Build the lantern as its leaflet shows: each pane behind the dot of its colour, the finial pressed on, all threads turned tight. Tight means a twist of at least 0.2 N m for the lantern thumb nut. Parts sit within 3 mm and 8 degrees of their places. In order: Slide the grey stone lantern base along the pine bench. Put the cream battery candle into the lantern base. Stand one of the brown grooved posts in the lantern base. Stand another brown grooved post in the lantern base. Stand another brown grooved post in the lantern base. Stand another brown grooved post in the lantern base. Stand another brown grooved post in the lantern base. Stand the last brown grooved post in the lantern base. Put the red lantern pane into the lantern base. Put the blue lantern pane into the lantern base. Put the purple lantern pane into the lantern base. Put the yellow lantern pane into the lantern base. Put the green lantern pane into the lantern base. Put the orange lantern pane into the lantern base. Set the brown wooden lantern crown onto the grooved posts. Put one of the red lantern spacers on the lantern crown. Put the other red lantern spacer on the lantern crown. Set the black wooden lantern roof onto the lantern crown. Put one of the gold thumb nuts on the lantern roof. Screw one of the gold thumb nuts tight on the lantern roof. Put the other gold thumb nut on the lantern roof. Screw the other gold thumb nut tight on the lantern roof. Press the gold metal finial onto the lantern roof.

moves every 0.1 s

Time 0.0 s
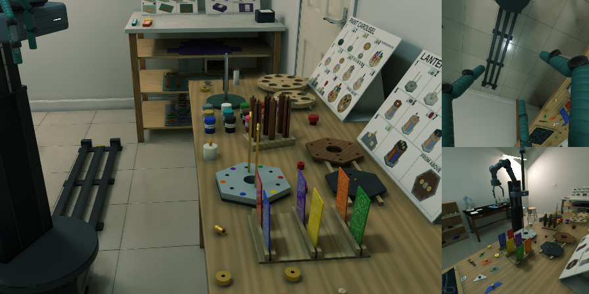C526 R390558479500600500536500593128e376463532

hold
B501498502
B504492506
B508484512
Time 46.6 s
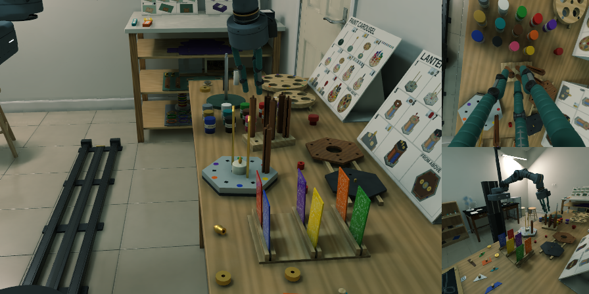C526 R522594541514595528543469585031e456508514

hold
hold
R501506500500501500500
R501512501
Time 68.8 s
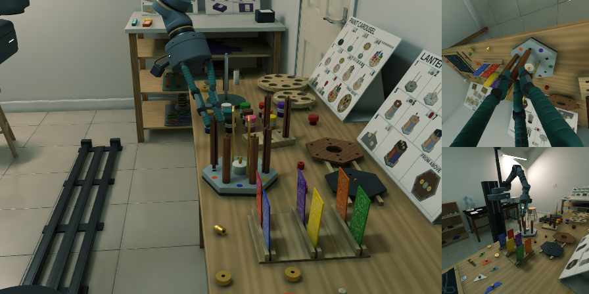C526 R495598489533581451455559567023e435491525

hold
hold
R500501499501499500500
R500503499501498500500
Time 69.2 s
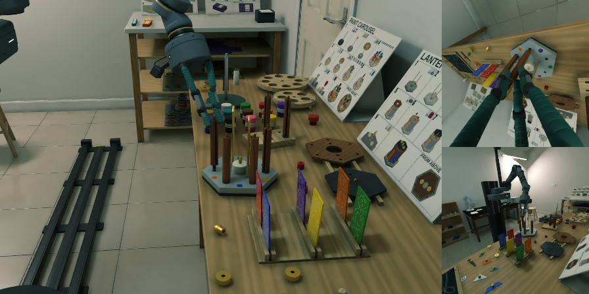C526 R495598489534581452455559567023e435491525

R500504499500498500500
R500504501
R500504501
R500505500
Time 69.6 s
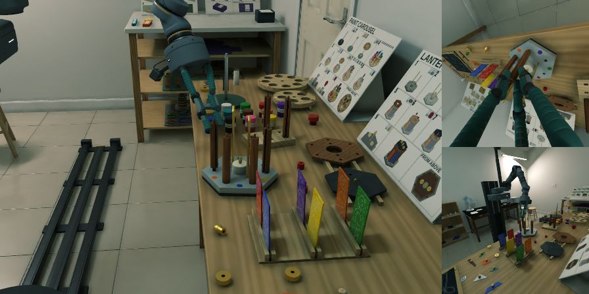C526 R495600489534581452454559566023e435493525

R501505499
R500504500
R500504500
R500505500
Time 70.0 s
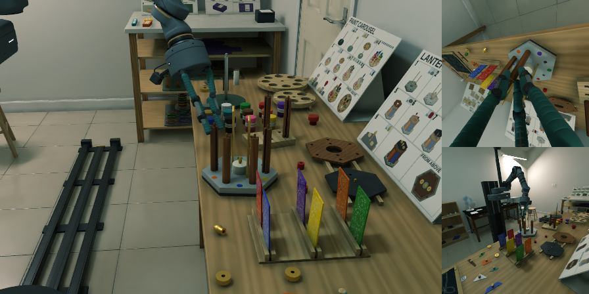C526 R495602489534581452454559566023e435494525

R500504500
hold
R500500500
hold
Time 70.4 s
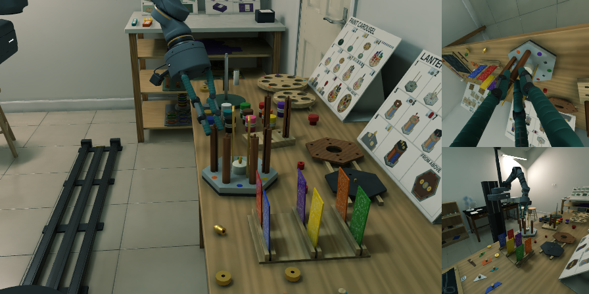C526 R495603489534581452454559566023e435495525

hold
hold
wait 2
R500500500500500500510
R500500500500500500508
